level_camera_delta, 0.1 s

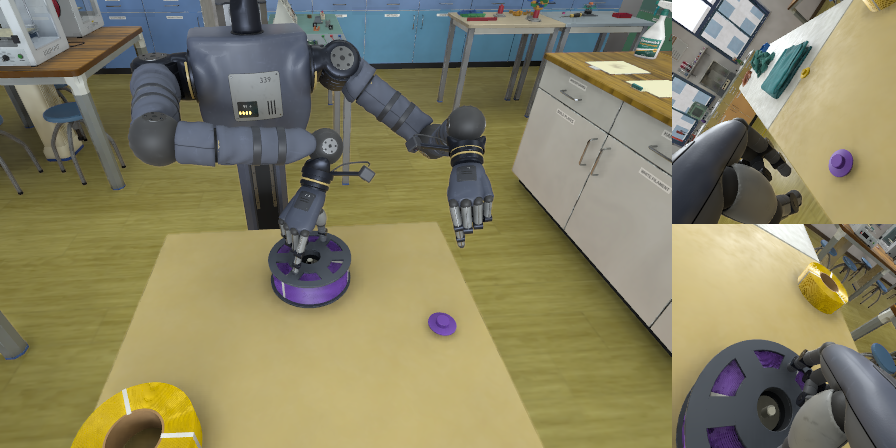R -53 548 611, 0 100 -1, -46 0 -89, 70, tips 16 -12 123, 15 104 124, 6 43 74, -10 40 66, -21 39 59. L 240 469 569, 14 94 -31, 28 26 92, 7, tips 15 -31 124, 15 -63 126, 7 -44 74, -10 -40 66, -22 -39 59. Base. Camera 621, 0 61 79, 100 -1 0

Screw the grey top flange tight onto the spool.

R500494500501501501490t501503501i500488503m500500500r500500500l500500500 L500501499500500500500t500500500i500500499m500500500r500500500l500500500 B500500500
